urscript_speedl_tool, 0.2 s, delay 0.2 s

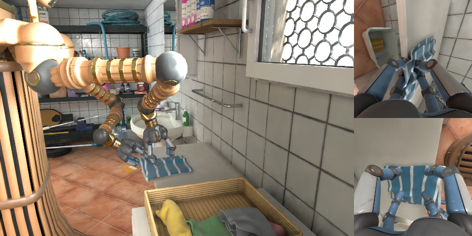R -79 515 1197, 25 97 7, -84 18 51, 84, tips 0 -52 179, 52 0 179, 0 52 179, -52 0 179. L -179 584 1320, 78 58 21, 22 -57 79, 6, tips 0 12 179, 17 -3 181, 7 -14 182, -10 1 180. Base. Camera 611, 0 25 97, 100 1 0

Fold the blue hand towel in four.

speedl(in_tool([0.088, 0.064, -0.004, 0.40, -0.38, 0.00]), a=5) # right
rq_move(145) # right
set_thumb([0.000, 0.000, 0.000]) # right
set_index([0.000, 0.000, 0.000]) # right
set_middle([0.000, 0.000, 0.000]) # right
set_ring([0.000, 0.000, 0.000]) # right
speedl(in_tool([0.000, 0.000, 0.000, 0.00, 0.00, 0.00]), a=5) # left
rq_move(255) # left
set_thumb([0.000, 0.000, 0.000]) # left
set_index([0.000, 0.000, 0.000]) # left
set_middle([0.000, 0.000, 0.000]) # left
set_ring([0.000, 0.000, 0.000]) # left
set_base([0.000, 0.000, 0.00])
